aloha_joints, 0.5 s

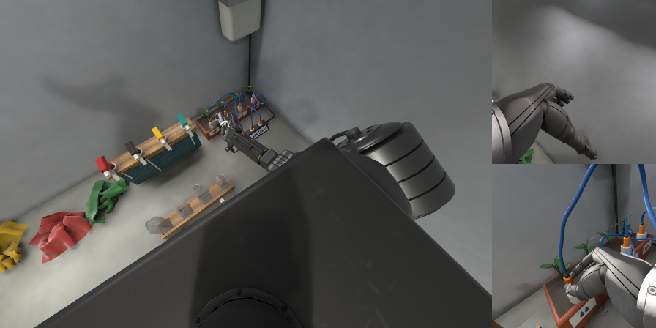R joints 18 7 -14 57 -37 -13 120, 643 -187 119, 65 52 -55, 64 -77 3, 2, tips 12 28 104, 14 49 105, 5 38 52, -9 36 47, -19 35 42. L joints 47 94 -6 143 61 -68 138, 434 282 710, 77 -56 -31, -60 -80 -3, 81, tips 13 10 103, 18 -89 104, 3 -89 105, -11 -90 102, -24 -88 86. Torso joints 915. Base. Head -34 66. Camera 102 -32 782, 34 -23 -91, -56 -83 0
[0.821, 1.649, -0.103, 2.496, 1.063, -1.182, 2.417, 1.00, 0.013, 0.010, 0.103, 0.018, -0.089, 0.104, 0.003, -0.089, 0.105, -0.011, -0.090, 0.102, -0.024, -0.088, 0.086, 0.313, 0.130, -0.250, 1.000, -0.647, -0.229, 2.093, 0.03, 0.012, 0.028, 0.104, 0.014, 0.049, 0.105, 0.005, 0.038, 0.052, -0.009, 0.036, 0.047, -0.019, 0.035, 0.042, 0.915, 0.000, 0.000, 0.000, -0.593, 1.148]

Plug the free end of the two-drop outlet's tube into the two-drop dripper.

[0.803, 1.628, -0.081, 2.493, 1.059, -1.200, 2.406, 1.00, 0.013, 0.010, 0.103, 0.018, -0.089, 0.104, 0.003, -0.089, 0.105, -0.011, -0.090, 0.102, -0.024, -0.088, 0.086, 0.327, 0.095, -0.195, 0.940, -0.711, -0.181, 2.100, 0.00, 0.014, 0.050, 0.095, 0.017, 0.029, 0.096, 0.005, 0.038, 0.053, -0.009, 0.036, 0.047, -0.018, 0.035, 0.043, 0.915, 0.000, 0.000, 0.000, -0.593, 1.147]
